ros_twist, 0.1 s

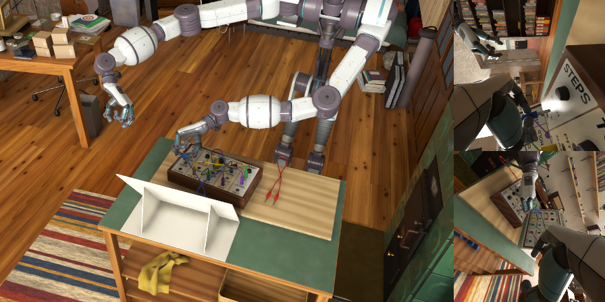R 786 -692 1005, 49 -8 -87, 16 99 0, 35, tips 23 20 140, 23 96 142, 9 54 93. L 779 -384 928, 84 18 -51, -26 96 -9, 0, tips 24 -42 133, 28 -69 136, 9 -56 78. Base. Camera 1870 211 2044, -71 -26 -66, -38 92 4

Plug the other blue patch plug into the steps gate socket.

right_twist: {linear: {x: 0.000, y: 0.000, z: 0.000}, angular: {x: 0.00, y: 0.00, z: 0.00}}
right_gripper: {position: 0.035}
right_thumb: {thumb_x: 0.000, thumb_y: 0.000, thumb_z: 0.000}
right_index: {index_x: 0.000, index_y: 0.000, index_z: 0.000}
right_middle: {middle_x: 0.000, middle_y: 0.000, middle_z: 0.000}
left_twist: {linear: {x: 0.000, y: 0.000, z: 0.000}, angular: {x: 0.00, y: 0.00, z: 0.00}}
left_gripper: {position: 0.000}
left_thumb: {thumb_x: 0.000, thumb_y: 0.000, thumb_z: 0.000}
left_index: {index_x: 0.000, index_y: 0.000, index_z: 0.000}
left_middle: {middle_x: 0.000, middle_y: 0.000, middle_z: 0.000}
cmd_vel: {linear: {x: 0.000, y: 0.000}, angular: {z: 0.00}}
